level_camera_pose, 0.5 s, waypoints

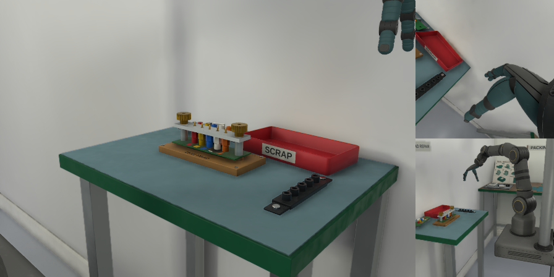R 199 5 383, 0 100 0, 67 0 74, 81, tips 13 -10 103, 18 89 104, 3 90 105. Base. Camera 206, 0 27 96, 100 0 0
R550501346500600500567500574081t500500500i500500500m500500500 B500500500

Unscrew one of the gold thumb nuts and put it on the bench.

R550503346i502500500m502500500
